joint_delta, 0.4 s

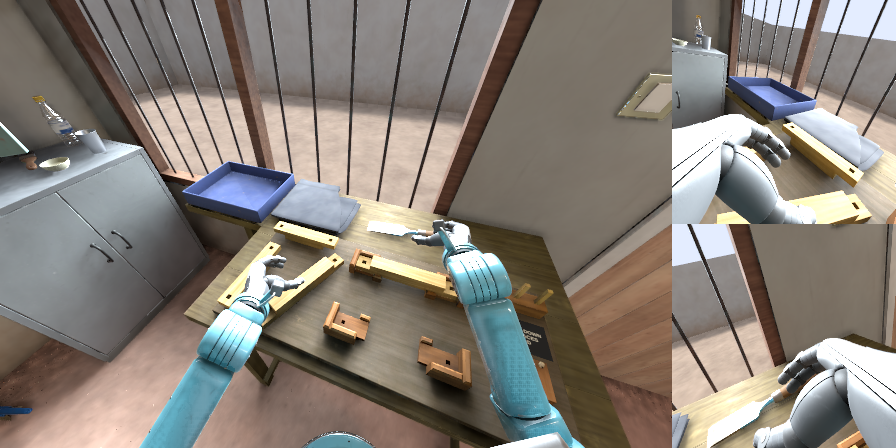R joints 5 13 -3 134 -17 -76 95, 501 -296 180, 77 28 -58, 35 -94 0, 56, tips 15 11 124, 21 82 125, 4 82 126. L joints 9 12 -35 124 -18 -62 97, 481 51 122, 49 -66 -58, -80 -60 0, 61, tips 15 -9 124, 21 -84 125, 4 -85 125. Torso joints 316. Base. Head -9 43. Camera 147 -12 577, 72 -11 -68, -15 -99 0

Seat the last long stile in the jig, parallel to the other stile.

R532507466490448451548499t500499500i500500500m500501500 L502499496496505504499500t500500500i500500500m500500500 B500500500
